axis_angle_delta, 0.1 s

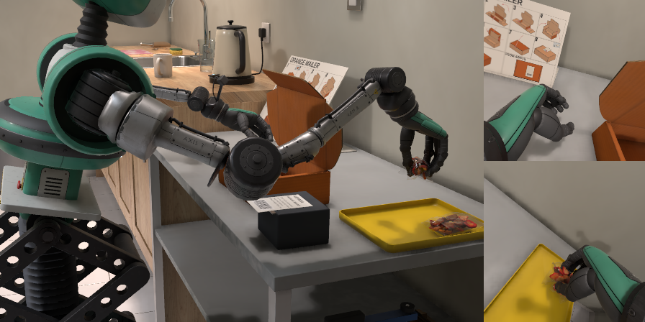R 721 -273 894, 1 -1 -100, 100 2 1, 15, tips 15 28 124, 21 58 125, 4 58 125, -12 53 122, -28 54 109. L 581 269 846, 32 -70 -64, -91 -41 -1, 30, tips 15 -25 124, 21 -69 125, 4 -69 125, -12 -70 121, -27 -72 109. Base. Camera -42 -1318 1249, 32 91 -26, 94 -33 0

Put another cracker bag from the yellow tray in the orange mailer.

right position: -5.1 -0.6 0.5; rotation: 0.32 0.49 0.81 1.2; gripper: 1.3; thumb: 0.0 0.2 -0.1; index: 0.0 -0.1 -0.1; middle: 0.0 -0.1 0.0; ring: 0.0 -0.1 0.0
left position: 0.0 0.0 0.0; gripper: 3.0; thumb: 0.0 0.0 0.0; middle: 0.0 0.0 0.0; ring: 0.0 0.0 0.0; little: 0.0 0.0 0.0
base: 0.0 0.0 0.0
